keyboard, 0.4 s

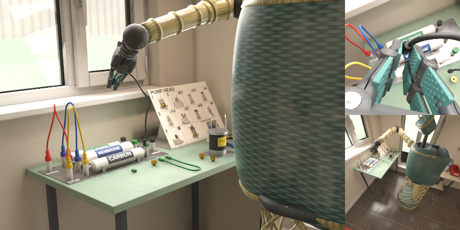R -223 180 1569, -43 71 56, 90 37 22, 13. Base. Camera 1316, 0 19 98, 100 2 0

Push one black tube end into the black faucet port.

> d90 f23 w54 i12 q22 l21 x13
